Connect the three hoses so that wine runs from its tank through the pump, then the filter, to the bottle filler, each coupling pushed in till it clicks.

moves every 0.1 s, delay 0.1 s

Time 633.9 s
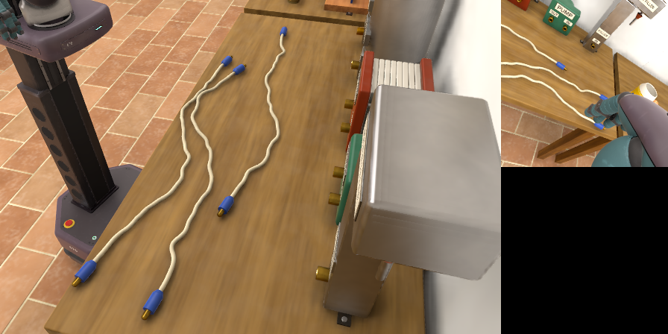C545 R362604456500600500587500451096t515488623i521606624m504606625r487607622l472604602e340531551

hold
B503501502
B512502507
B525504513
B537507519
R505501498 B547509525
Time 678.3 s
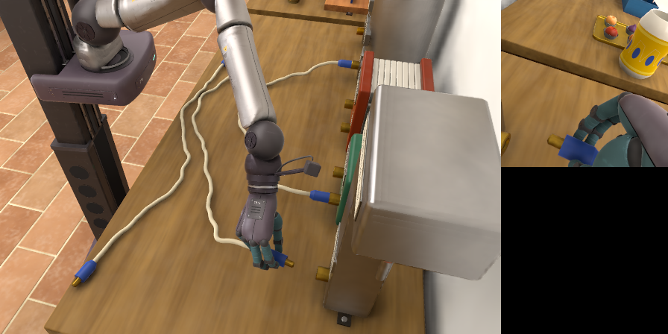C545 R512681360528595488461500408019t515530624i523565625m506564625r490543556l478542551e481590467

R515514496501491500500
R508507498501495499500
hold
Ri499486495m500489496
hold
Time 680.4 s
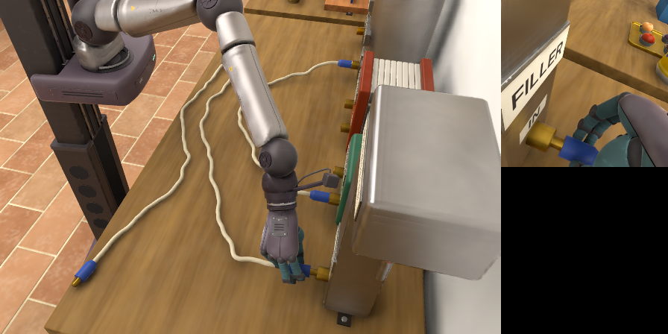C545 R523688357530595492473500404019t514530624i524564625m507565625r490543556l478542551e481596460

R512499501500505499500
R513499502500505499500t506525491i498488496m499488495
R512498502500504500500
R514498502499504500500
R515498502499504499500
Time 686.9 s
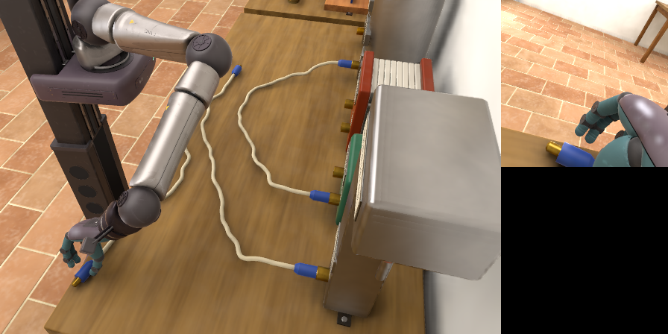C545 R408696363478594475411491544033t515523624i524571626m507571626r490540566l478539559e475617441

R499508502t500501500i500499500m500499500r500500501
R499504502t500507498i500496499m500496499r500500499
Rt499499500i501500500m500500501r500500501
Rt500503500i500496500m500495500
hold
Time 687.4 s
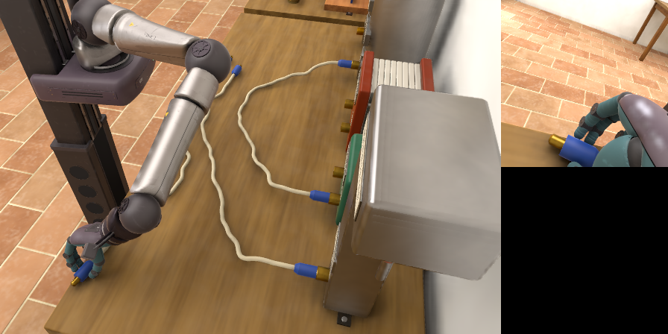C545 R408699363478594475411491544026t515527624i524568625m507568625r490540566l478539559e475618441

Ri500496501m500494500
Rt500498500i500501500m500498500
Rt501509498i499496499m499496498r500500499
Rt502521494i498491497m499492496r500500497l501500497
Rt503528490i498487496m499488495
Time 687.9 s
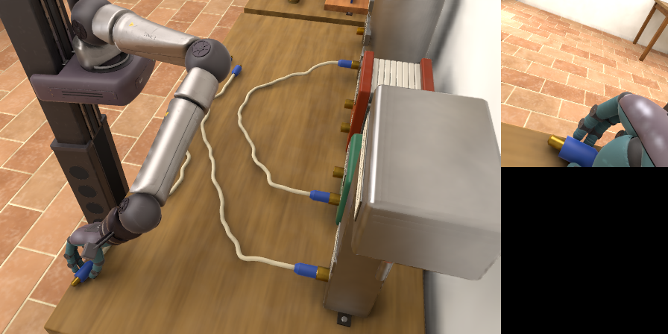C545 R408699363478594475411491544022t515527624i524565625m506564625r490540566l478539559e475618441

Rt502526490r500500497
Rt502526490i499485495m500487494r500500497l501501498
Rr500500497l501501498
Rr500500497l500500498
Rr500500497l500500498
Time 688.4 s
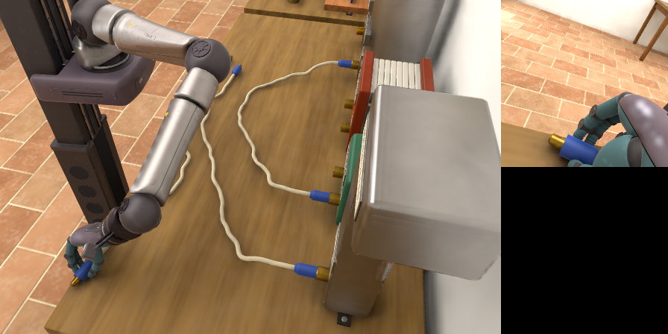C545 R408699363478594475411491544019t515530624i524564625m507564625r490540561l479540555e475618441

R500498501
R502494502500499500500i497486496m499487495r500501497l500501498
R505488504500497499500
R510478508500495499500e510486517
R515469511500492499500i498486495r499501499l500501499
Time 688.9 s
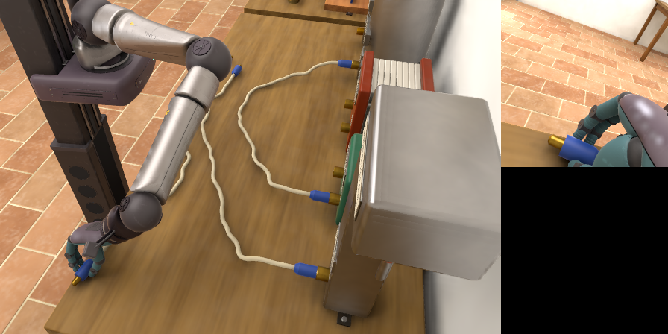C545 R409696363479594475410491543019t515530624i524564625m507564625r490541557l479541552e476615443

R522457515500489500500
R526449517500486500500
R529444520500485500500r500502499
R532445521500484499500
R538453525500482499500
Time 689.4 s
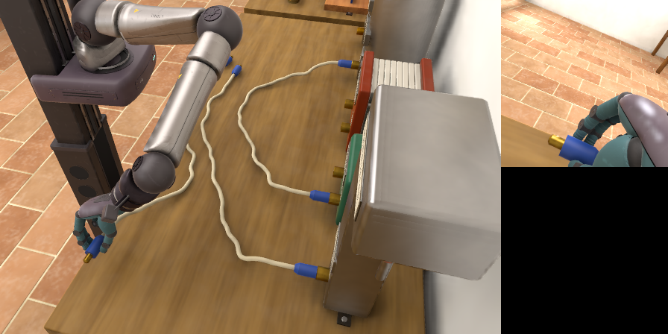C545 R420678369484595471404492526019t515530624i524564625m507563625r490543556l478542551e482600461

R545464528500480499500
R552480532500478499500
R555493534501478499500
R557502535501478499500
R558505535501478499500
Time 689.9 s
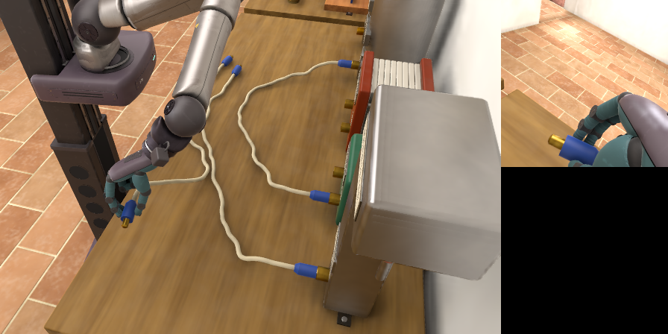C545 R440667382495595469400493496019t515530624i524564625m507563625r490543556l478542551e484590486

R558506534501477499500
R558506535501477499500
R558506535501477498500
R558506534501478498500
R557506534501478498500
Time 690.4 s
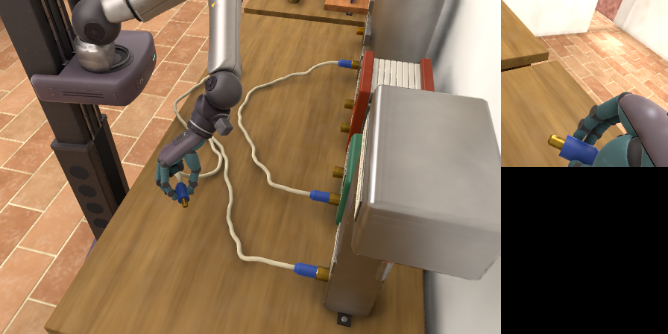C545 R466669396507595470407495464019t515530624i524564625m507564625r490543556l478542551e481587507

R558507534501478499500
R558506534501477499500
R558506534501477499500
R558506533501477498500
R558506533501477498500
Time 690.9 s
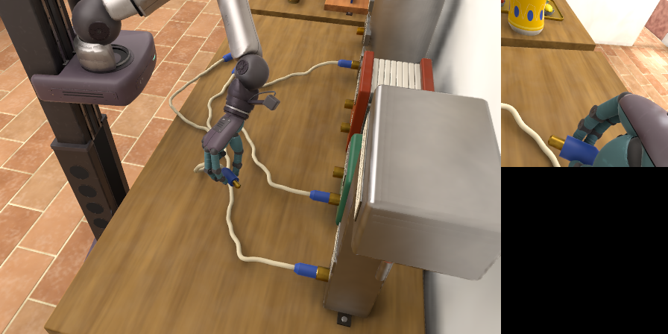C545 R491672411517595475423497436019t515530624i524564625m507564625r490543556l478542551e476586520

R558506533501478498500
R558506533500478498500
R558506533500478499500
R557507531501477499500
R554512525501479499500
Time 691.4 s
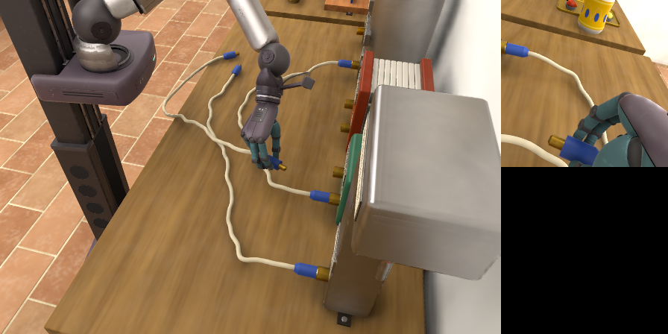C545 R516675426526595482448498415019t515530624i524564625m507564625r490543556l478542551e474586527

R549518518501481498500
R540524508501484499500
R532526501501487499500
R522523497501491499500
R514518496500494499500t504526490m499486494
